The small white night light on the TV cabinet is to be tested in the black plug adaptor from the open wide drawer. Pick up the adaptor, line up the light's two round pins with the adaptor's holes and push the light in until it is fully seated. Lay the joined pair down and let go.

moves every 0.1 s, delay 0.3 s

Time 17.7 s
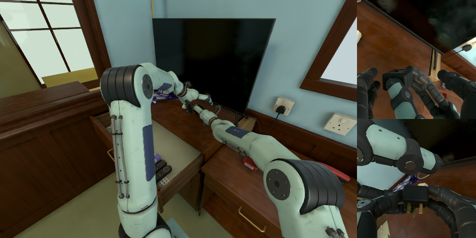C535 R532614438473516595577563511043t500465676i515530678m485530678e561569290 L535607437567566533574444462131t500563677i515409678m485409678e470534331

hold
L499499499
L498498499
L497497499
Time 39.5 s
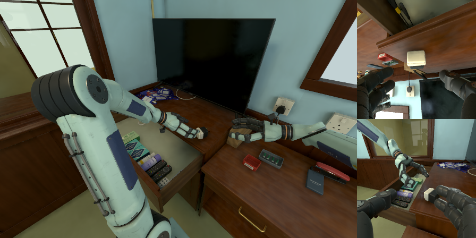C535 R566606379411525539543512590080t500448676i515550678m485550678e607565269 L512619405577555531463499593095t500559676i515443678m485442678e446530311

hold
hold
hold
hold
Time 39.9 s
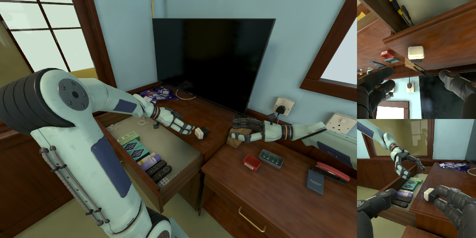C535 R566606379411525539543512590080t500448676i515550678m485550678e607565269 L508614403577555531463500593095t500559676i515443678m485442678e443530306

hold
hold
hold
hold
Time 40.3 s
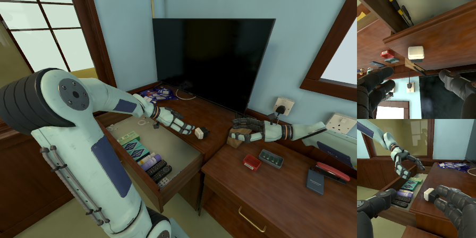C535 R566606379411525539543512590080t500448676i515550678m485550678e607565269 L508614403577555531463500593095t500559676i515443678m485442678e443530306

hold
hold
hold
hold
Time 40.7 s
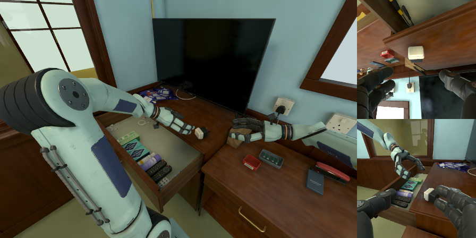C535 R566606379411525539543512590080t500448676i515550678m485550678e607565269 L508614403577555531463500593095t500559676i515443678m485442678e443530306

done
